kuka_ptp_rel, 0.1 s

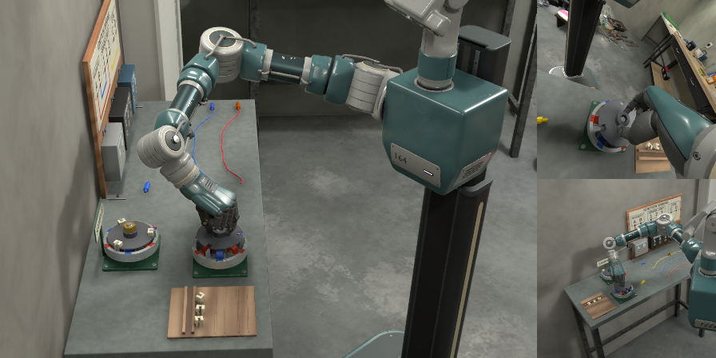R joints 108 49 -116 87 -40 82 83, 487 -181 87, -2 -1 -100, -57 82 1, 12, tips 15 29 124, 15 67 125, 7 44 63, -10 42 56, -22 41 51. Torso joints 630. Base. Camera 1256 846 1063, -55 -62 -55, -75 66 1

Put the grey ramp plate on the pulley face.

PTP_REL {A1 -0.19, A2 0.00, A3 -0.03, A4 0.00, A5 -0.09, A6 -0.16, A7 -0.11}
GRIP(0.0)
